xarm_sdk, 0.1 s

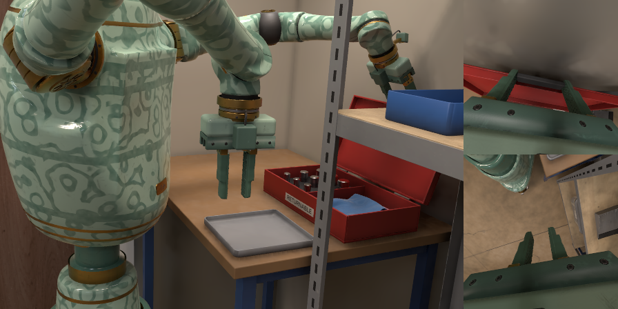R 342 -186 190, -1 0 -100, 87 49 -1, 28. L 649 414 281, 46 36 -82, 61 -79 -1, 80. Base. Camera 497 -946 449, -20 95 -25, 97 22 5
right.set_servo_cartesian([342.1, -186.0, 190.4, -179.7, 0.0, 119.6])
right.set_gripper_position(216)
left.set_servo_cartesian([649.0, 413.6, 281.3, -179.6, -35.4, 37.4])
left.set_gripper_position(618)
base.move(0.0, 0.0, 0.0)

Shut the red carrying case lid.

right.set_servo_cartesian([342.7, -186.6, 190.1, -179.6, 0.0, 119.6])
left.set_servo_cartesian([647.5, 409.8, 281.8, -179.5, -35.2, 37.0])
left.set_gripper_position(579)
